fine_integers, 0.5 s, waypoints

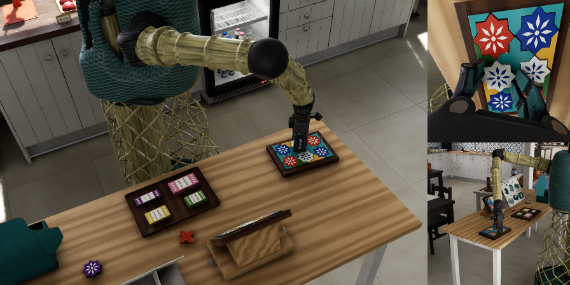R 637 -77 824, 0 0 -100, 22 -98 0, 63. Base. Camera 757 -1415 2134, -25 67 -70, 95 29 -6
63725,-7696,82435,-31207,-3505,-6,6264,0,0,0

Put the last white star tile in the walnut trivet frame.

63758,-7716,82363,-31203,-3512,-19,7764,2,0,0
